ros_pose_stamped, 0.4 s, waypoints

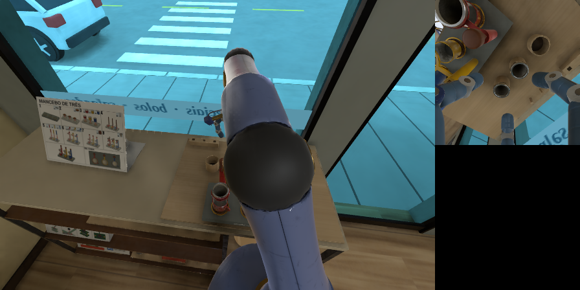R 479 166 263, 1 0 -100, 99 13 1, 69, tips 0 -43 146, 37 22 146, -37 21 146. Base. Camera 20 161 698, 69 9 -72, 12 -99 0
pose: {position: {x: 0.4790, y: 0.1656, z: 0.2633}, orientation: {x: 0.659, y: 0.752, z: 0.002, w: 0.004}}
gripper: {position: 0.0693}
thumb: {thumb_x: 0.0000, thumb_y: -0.0427, thumb_z: 0.1459}
index: {index_x: 0.0372, index_y: 0.0216, index_z: 0.1464}
middle: {middle_x: -0.0366, middle_y: 0.0213, middle_z: 0.1463}
base: {forward: 0.0000, left: 0.0000, turn_left: 0.000}

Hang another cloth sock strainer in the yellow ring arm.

pose: {position: {x: 0.5352, y: 0.1551, z: 0.1909}, orientation: {x: 0.659, y: 0.752, z: 0.000, w: 0.003}}
gripper: {position: 0.0695}
thumb: {thumb_x: 0.0000, thumb_y: -0.0429, thumb_z: 0.1460}
index: {index_x: 0.0375, index_y: 0.0218, index_z: 0.1465}
middle: {middle_x: -0.0363, middle_y: 0.0207, middle_z: 0.1463}
base: {forward: 0.0000, left: -0.0001, turn_left: 0.000}
